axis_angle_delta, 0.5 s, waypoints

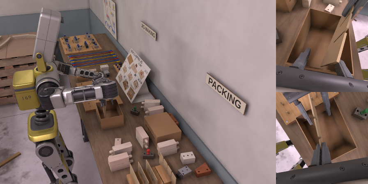R 363 28 149, 14 23 -96, 96 -27 8, 2. L 401 119 80, -1 -74 -67, -100 2 0, 63. Base. Camera 110 -1416 1136, 27 81 -53, 95 -32 0

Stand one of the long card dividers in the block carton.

right position: 0.6 -0.3 -6.1; rotation: 0.00 -0.01 1.00 14.8; gripper: 0.3
left position: 0.0 0.0 0.0; rotation: 0.26 0.94 -0.21 0.2
base: 0.0 0.0 0.0
